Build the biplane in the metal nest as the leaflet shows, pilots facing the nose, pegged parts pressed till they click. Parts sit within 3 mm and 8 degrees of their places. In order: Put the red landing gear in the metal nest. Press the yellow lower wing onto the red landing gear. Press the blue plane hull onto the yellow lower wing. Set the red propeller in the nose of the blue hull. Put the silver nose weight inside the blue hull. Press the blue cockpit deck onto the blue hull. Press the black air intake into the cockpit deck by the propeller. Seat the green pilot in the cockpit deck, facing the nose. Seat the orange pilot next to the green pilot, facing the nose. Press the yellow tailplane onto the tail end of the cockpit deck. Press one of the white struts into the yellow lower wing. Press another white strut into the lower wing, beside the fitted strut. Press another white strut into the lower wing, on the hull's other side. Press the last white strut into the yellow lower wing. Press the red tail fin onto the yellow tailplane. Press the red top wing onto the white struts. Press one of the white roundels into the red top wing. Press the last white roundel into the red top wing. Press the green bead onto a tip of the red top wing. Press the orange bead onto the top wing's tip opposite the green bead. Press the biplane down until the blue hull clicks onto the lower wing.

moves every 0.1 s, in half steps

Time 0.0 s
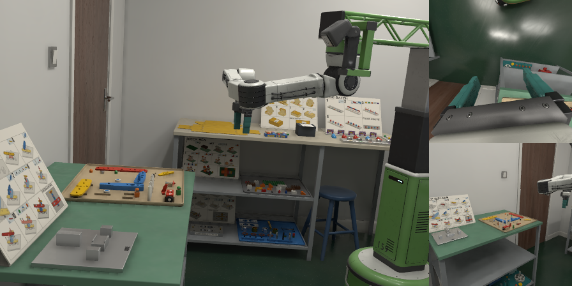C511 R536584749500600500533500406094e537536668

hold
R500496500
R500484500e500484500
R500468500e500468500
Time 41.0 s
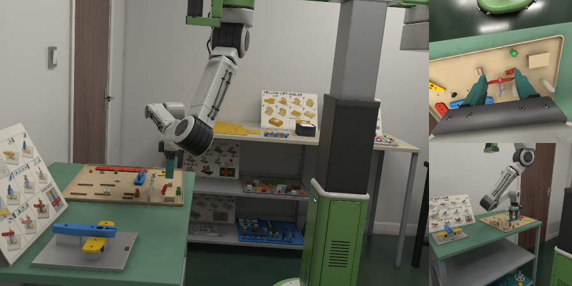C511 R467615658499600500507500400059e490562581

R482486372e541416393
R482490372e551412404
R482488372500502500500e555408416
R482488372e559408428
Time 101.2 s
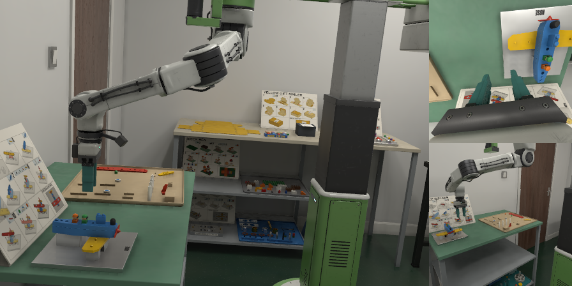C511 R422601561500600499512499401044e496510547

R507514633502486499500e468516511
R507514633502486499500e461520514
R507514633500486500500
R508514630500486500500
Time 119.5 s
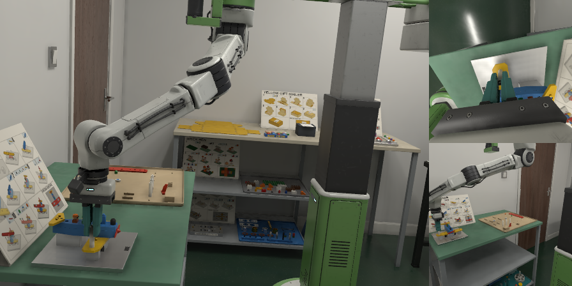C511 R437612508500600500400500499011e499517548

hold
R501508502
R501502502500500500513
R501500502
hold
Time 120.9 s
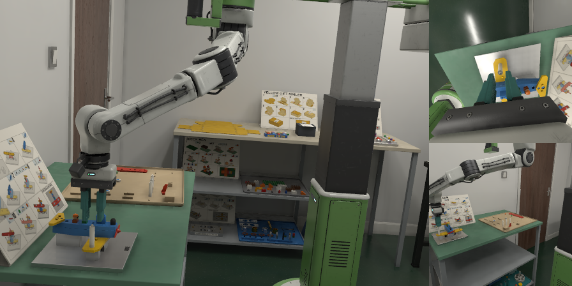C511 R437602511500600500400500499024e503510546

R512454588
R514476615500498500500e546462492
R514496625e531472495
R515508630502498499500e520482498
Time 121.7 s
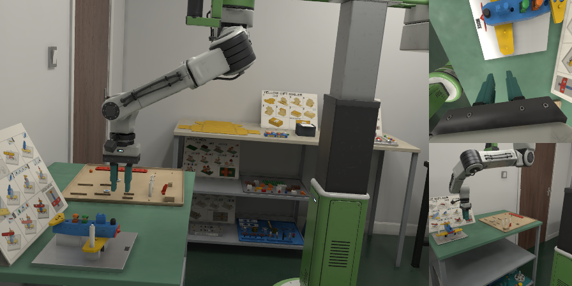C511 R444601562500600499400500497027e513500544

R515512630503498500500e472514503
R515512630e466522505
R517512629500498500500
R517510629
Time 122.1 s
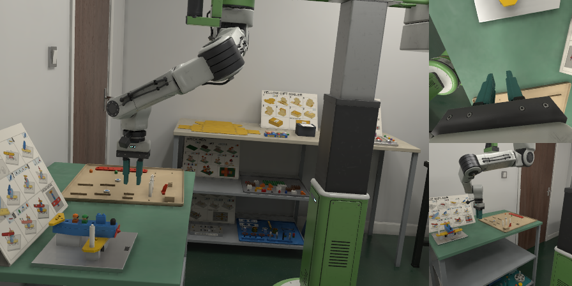C511 R447603589500600499400500496027e506504544

R515512630502498499500
R515512630502498499500
R515512627500498500500
R515512627500498500500
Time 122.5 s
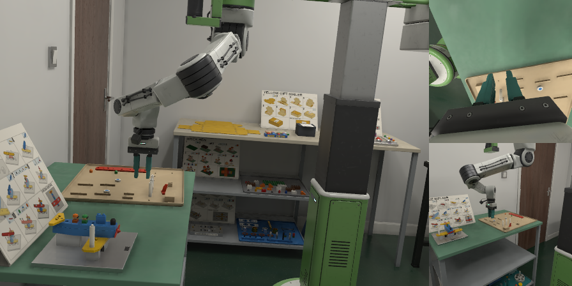C511 R450606616500600500400500494027e493516549

R515512627
R514516618500498500500
R513520599
R509522567
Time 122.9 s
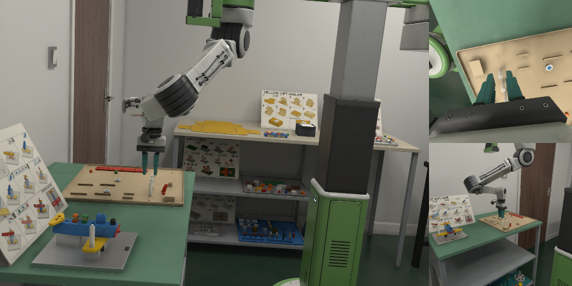C511 R453610639500600500400500493027e478532561

R505520538
R502512516
hold
hold
hold
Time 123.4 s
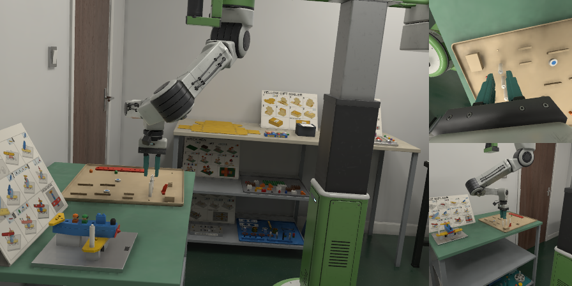C511 R453612642500600500400500493027e475536564

R500512497
R500526497
R502540499
R500546500
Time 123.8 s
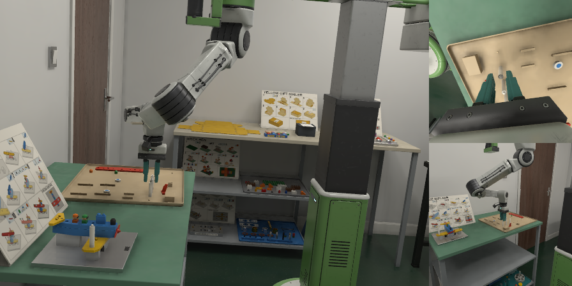C511 R453618642500600500400500493027e476537565

R500538500
R500524500500500500473
R500512500
hold
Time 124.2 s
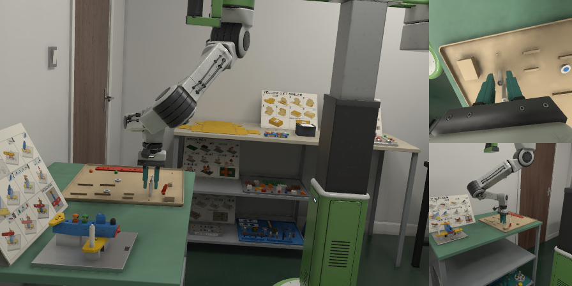C511 R453623642500600500400500493027e477540566

hold
hold
hold
hold
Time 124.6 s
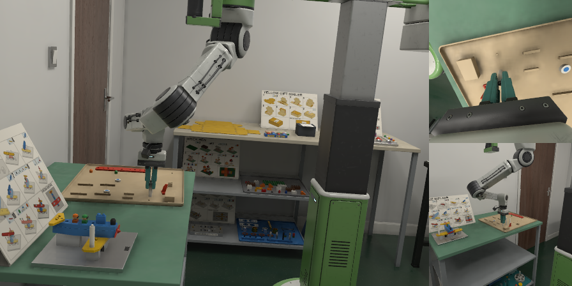C511 R453623642500600500400500493011e477540566

hold
R500496500
R500486500
R500470500
R500442500
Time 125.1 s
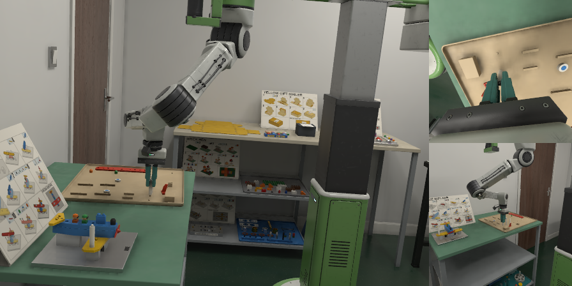C511 R453620642500600500400500493011e476538566

R499416498
R499394491
R497386475500496500500
R495396445500494500500
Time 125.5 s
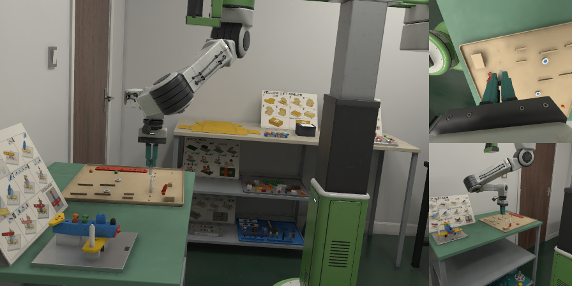C511 R453599640500600500400500492011e475529561

R491418415499492498500e561428441
R486450392500488497500
R484478379502486499500
R483494371500486500500
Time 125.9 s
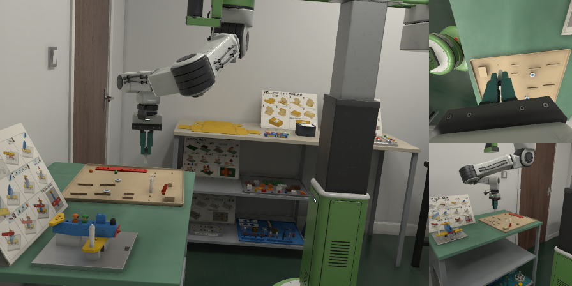C511 R450587619501600501401501484011e492515549

R483502371498486501500
R483504371498486501500
R485504373500488500500
R485502373500488500500
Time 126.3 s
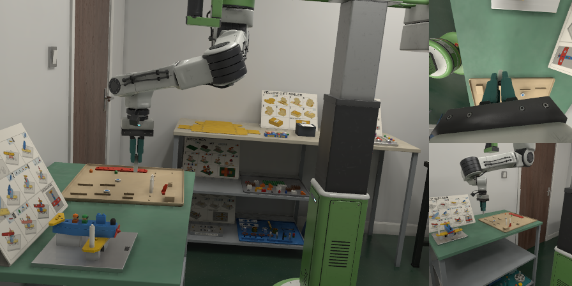C511 R447588592501600500403501475011e510507545

R483504374498486501500
R483504374498486501500
R483504374500486500500e524492500
R485502373500486500500e514492499
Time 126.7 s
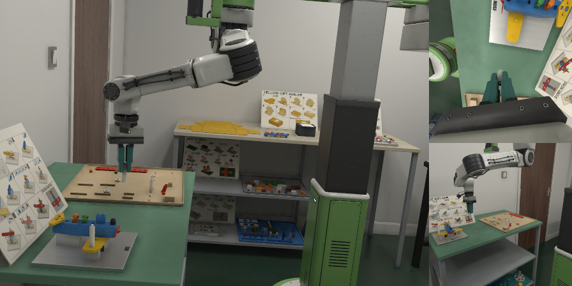C511 R443589565501600501406501465011e518504544

R485502373498486501500e503500500
R485504373498488501500e496506501
R483508374498488501500e483508500
R484524379498486501500e471518501
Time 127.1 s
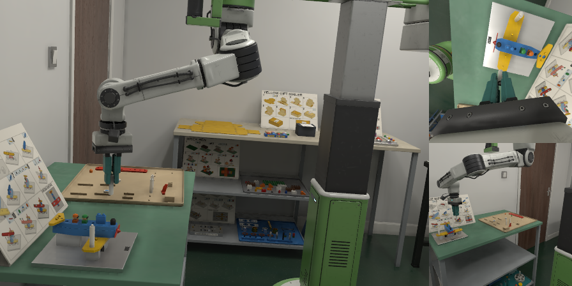C511 R440590538500600501410501457011e518505544

R483542389498488501500e462532505
R488564415498492501500e460546509
R491574447498494501500e462552513
R497566475e473540510
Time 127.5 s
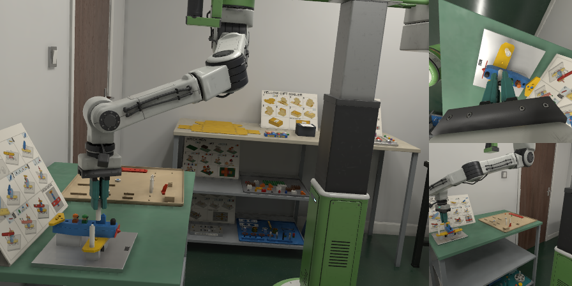C511 R437602519500600501413500450011e510514546

R499544491e483524507
R498522501e492514503
hold
hold
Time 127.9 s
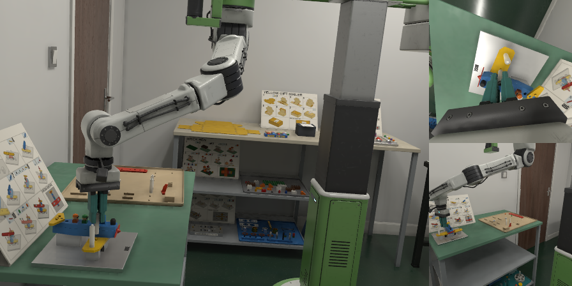C511 R437608518500600500413500450011e508517547

R500498500
hold
R498504501
R498512501499500498500
R500516500
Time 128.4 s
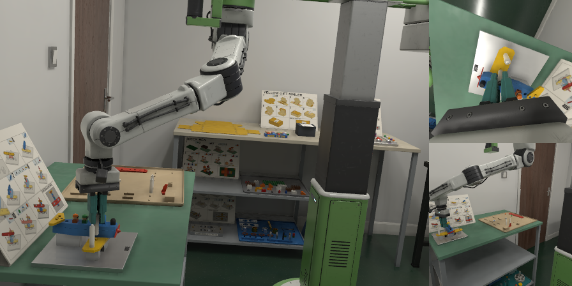C511 R437609518500600500413500450011e507518547

R500516500
R501514502
R500514503
R500514500
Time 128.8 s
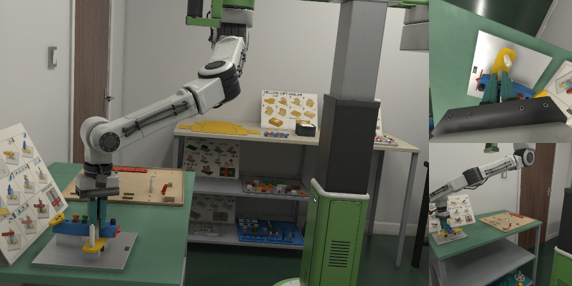C511 R437612518500600500413500450011e506519548

R500514500
R500516500
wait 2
R500508500
R501502502500500500513
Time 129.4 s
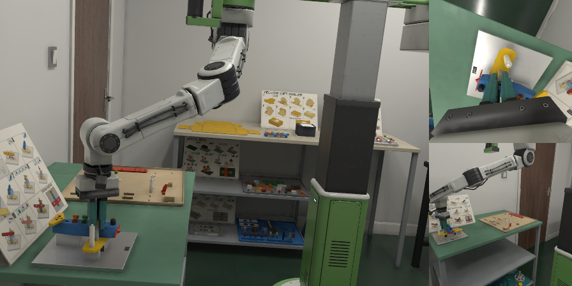C511 R437612518500600500413500450011e506520548

R501500502
hold
hold
hold
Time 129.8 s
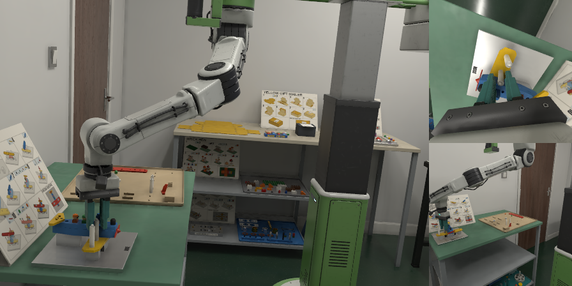C511 R437613518500600500413500450024e506520548

hold
R500496500
R499484498
R500470500
R501454504
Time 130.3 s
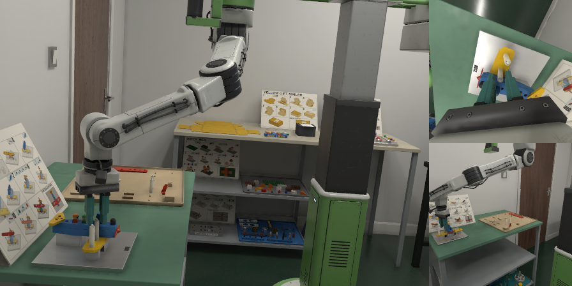C511 R437608518500600500413500450024e507518548

R503442515500500500503e518460487
R506442550e529454486
R510456589
R513478617502498499500
